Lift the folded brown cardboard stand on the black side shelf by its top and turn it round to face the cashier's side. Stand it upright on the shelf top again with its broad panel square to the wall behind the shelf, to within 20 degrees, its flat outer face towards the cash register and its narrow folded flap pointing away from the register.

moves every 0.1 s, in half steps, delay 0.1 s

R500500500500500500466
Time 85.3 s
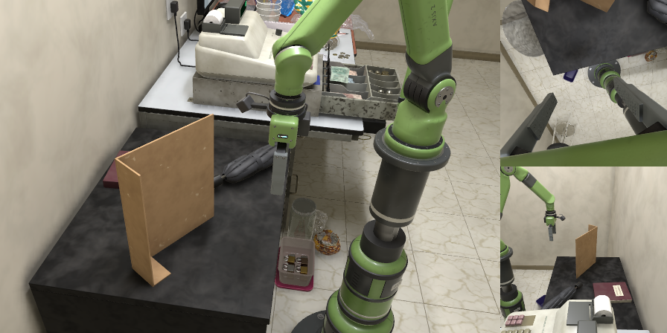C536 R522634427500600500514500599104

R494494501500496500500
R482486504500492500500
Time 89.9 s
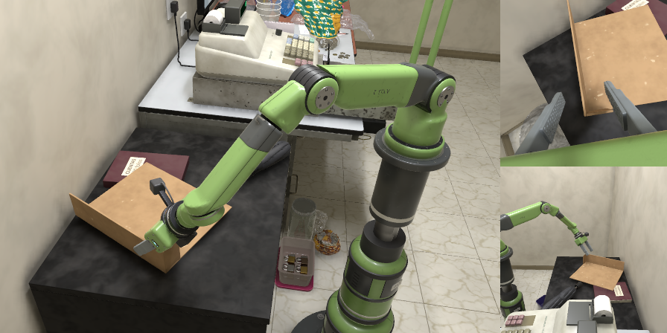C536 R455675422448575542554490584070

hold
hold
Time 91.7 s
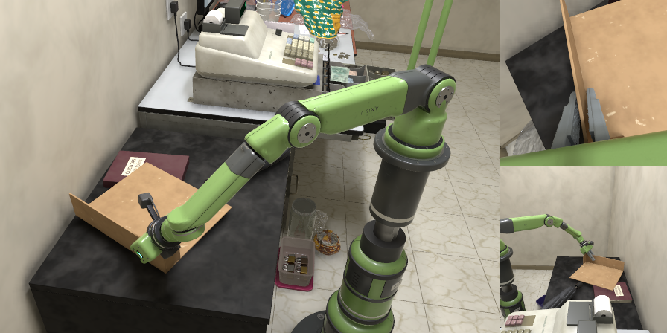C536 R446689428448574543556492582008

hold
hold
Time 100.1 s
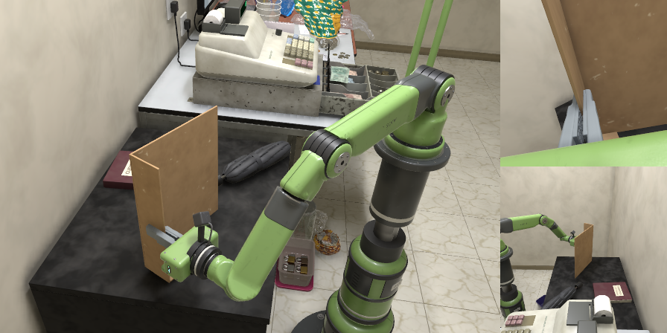C536 R455659416419501559559500581003

R500500500
R500504500502500502500
R500510500
R500512500
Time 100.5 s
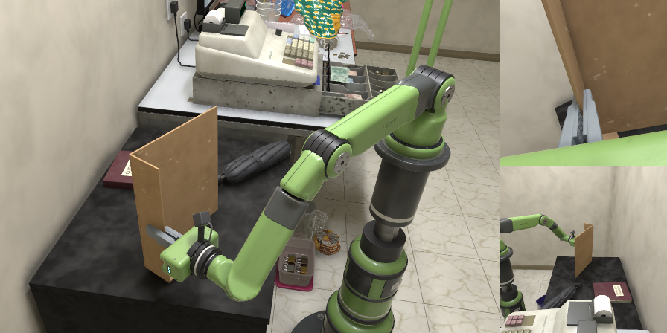C536 R455659416419500559559500581003

R500512500
R500512500
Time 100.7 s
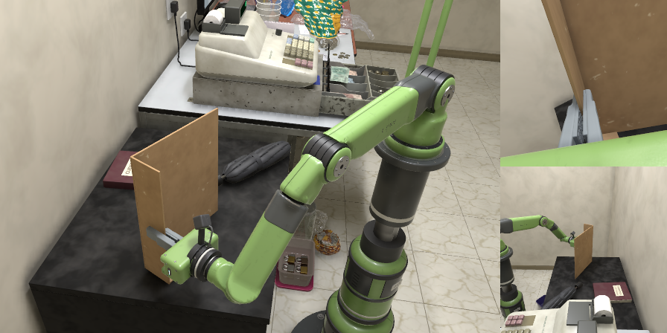C536 R455660416419499559559500581003

R500512500
R500508500
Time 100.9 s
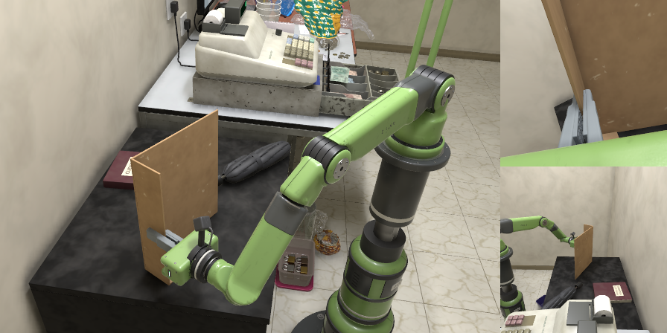C536 R455661416419499559559500581003

hold
R500500500
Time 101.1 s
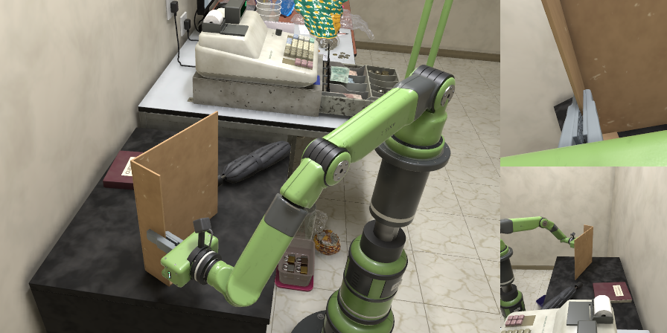C536 R455662416419500559559500581003

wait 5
R500500500500500500524
hold
hold
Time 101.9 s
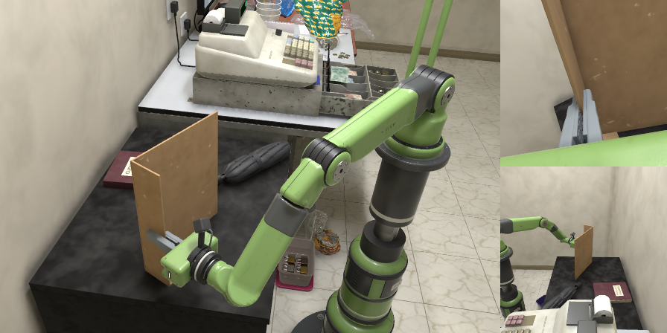C536 R455662416419500559559500581006

hold
R502500500500500500520
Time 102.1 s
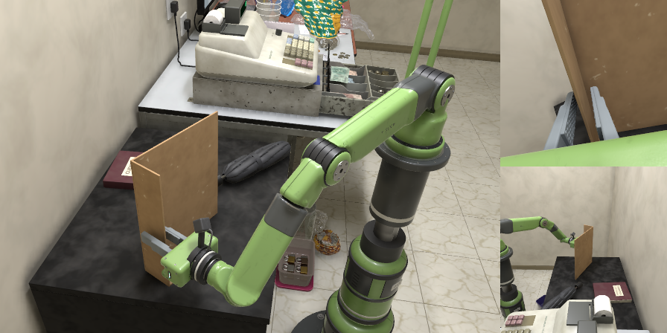C536 R455662416419500559559500581030

R511500492
R524500483500500500533
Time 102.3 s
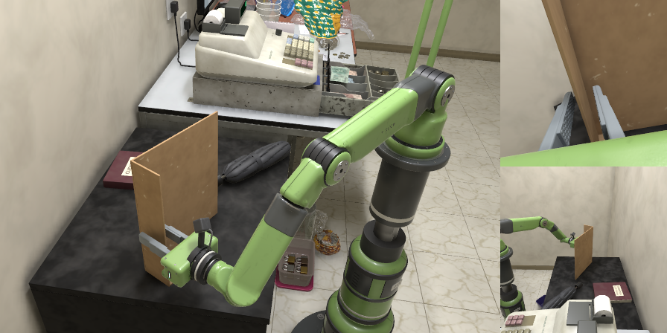C536 R455662416419500559559500581037

R542498468
R555496461
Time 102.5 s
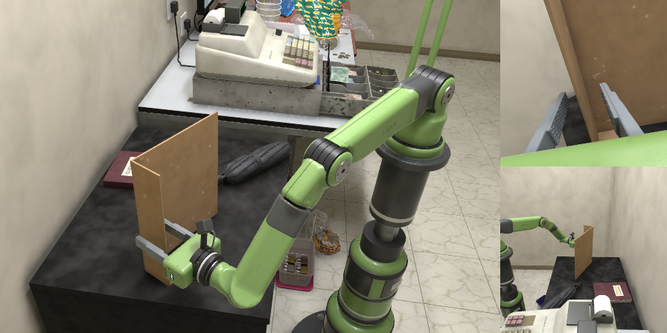C536 R457662415419500559559500581061

R557490458501496496500
R550480463503492490500
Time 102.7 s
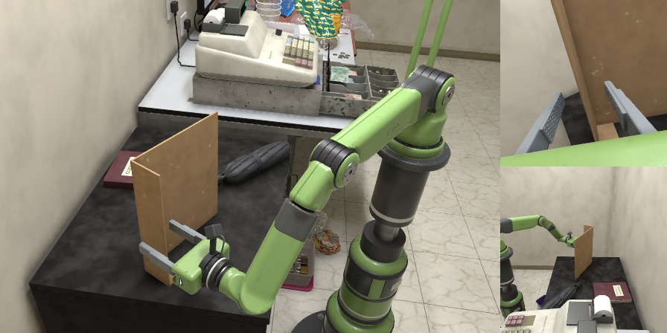C536 R462662411419500559559500581070

R539466475502488486500
R528458486504486481500
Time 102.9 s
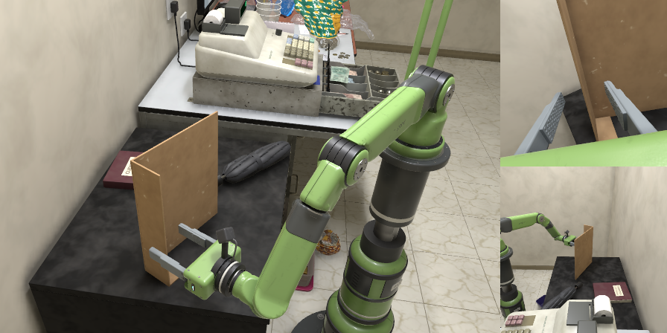C536 R467660408418501557557498582070

R520448497505480473500
R513442504506476465500
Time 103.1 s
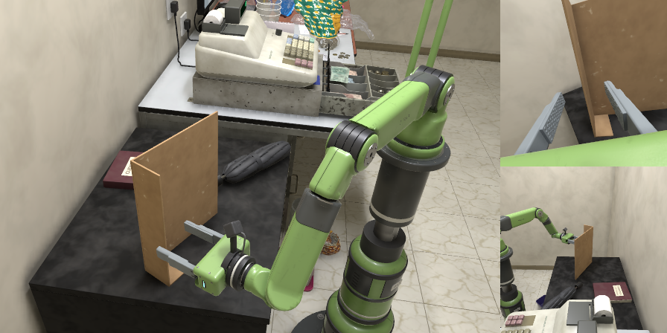C536 R470656406415506553552493585070

R512426513506466455500
R513414519509460444500
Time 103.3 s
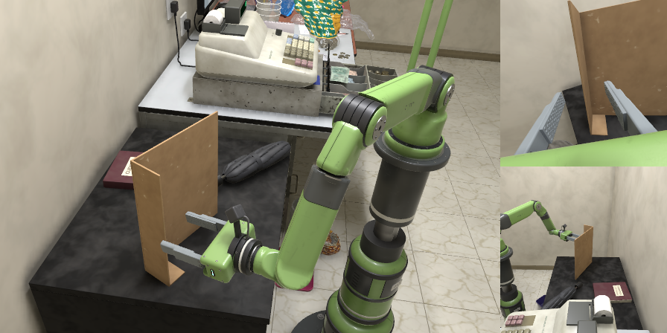C536 R471651406412514546544487589070

R513408524508454440500
R512414529510456440500
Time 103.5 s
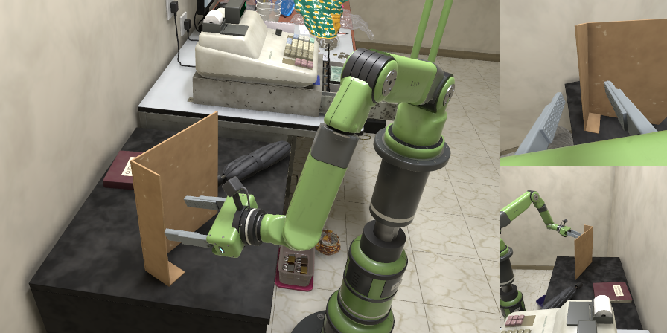C536 R472643407411529535529478593070

R506424531509458442500
R504436530509460446500
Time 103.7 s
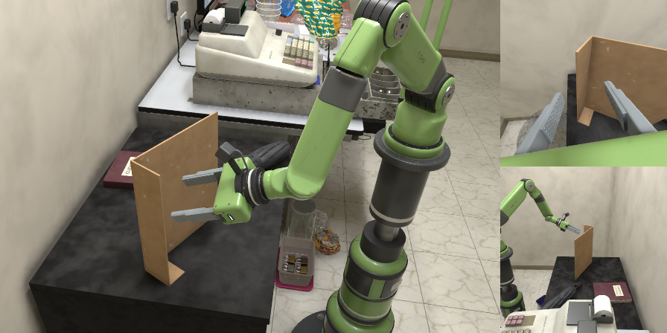C536 R474634410414545522509471595070

R499450526506466457500
R498462518506474467500
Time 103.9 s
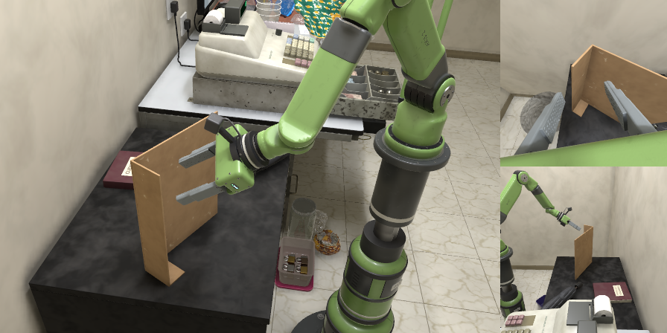C536 R474627413421560513491468594070

R496470515503480475500
R496476513503484479500
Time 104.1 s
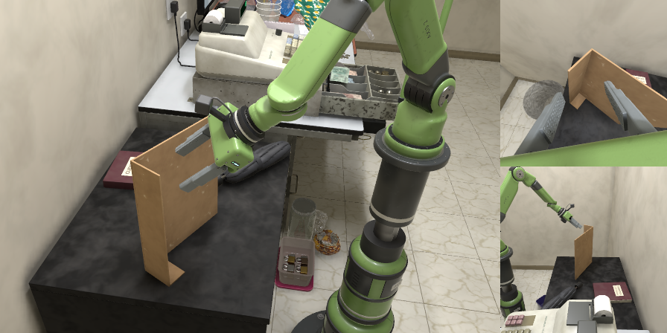C536 R474624415426567508481468593070

R496480515504486481500
R496482513504486481500
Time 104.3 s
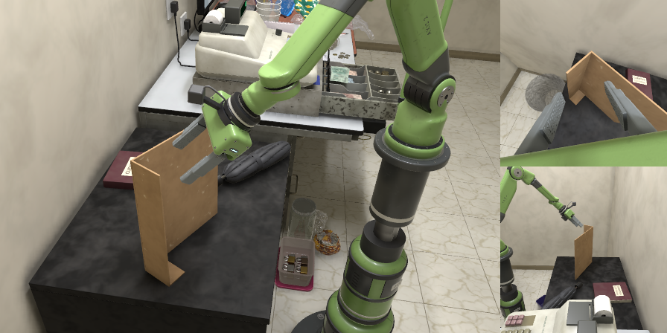C536 R474621417433574503471469591070

R496486515504486483500
R496486515504486483500
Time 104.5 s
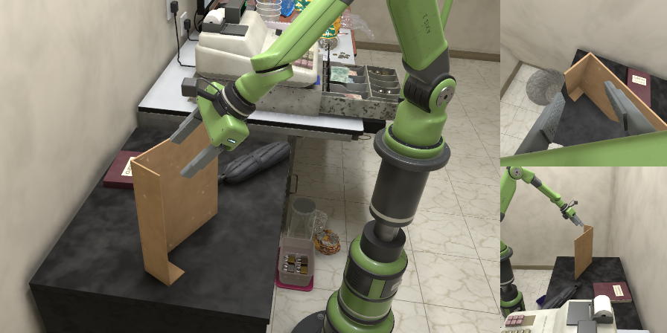C536 R473619418437578501465470589070

R496490515504486481500
R496488515502486482500
